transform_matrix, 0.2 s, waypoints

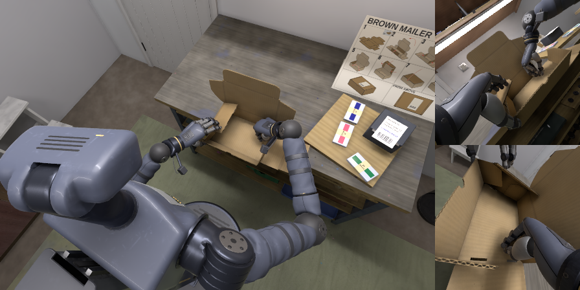R 527 -114 817, 2 0 -100, 33 95 0, 0, tips 10 41 123, 20 44 123, 4 53 125, -13 51 121, -28 52 109. L 419 61 884, 57 -21 -79, -70 37 -61, 84, tips 15 3 124, 21 -96 126, 4 -96 125, -13 -96 122, -28 -97 106. Base. Camera 94 -258 1722, 32 29 -90, 49 -86 -11
right matrix: -0.945 0.326 0.019 0.527 0.326 0.945 -0.002 -0.114 -0.019 0.004 -1.000 0.817; gripper: 0.000; thumb: 0.010 0.041 0.123; index: 0.020 0.044 0.123; middle: 0.004 0.053 0.125; ring: -0.013 0.051 0.121; little: -0.028 0.052 0.109
left matrix: -0.424 -0.700 0.575 0.419 -0.904 0.372 -0.213 0.061 -0.064 -0.609 -0.790 0.884; gripper: 0.084; thumb: 0.015 0.003 0.124; index: 0.021 -0.096 0.126; middle: 0.004 -0.096 0.125; ring: -0.013 -0.096 0.122; little: -0.028 -0.097 0.106
base: 0.000 0.000 0.000

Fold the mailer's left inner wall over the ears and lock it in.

right matrix: -0.944 0.329 -0.003 0.528 0.329 0.944 0.000 -0.115 0.003 -0.001 -1.000 0.800; thumb: 0.016 0.057 0.118; index: 0.020 0.040 0.122; middle: 0.005 0.048 0.124; ring: -0.013 0.050 0.120; little: -0.028 0.053 0.109
left matrix: -0.430 -0.755 0.496 0.442 -0.901 0.396 -0.178 0.057 -0.062 -0.523 -0.850 0.883; gripper: 0.086; index: 0.022 -0.098 0.125; middle: 0.004 -0.097 0.125; ring: -0.013 -0.097 0.122; little: -0.028 -0.098 0.106
base: 0.000 0.000 -0.001
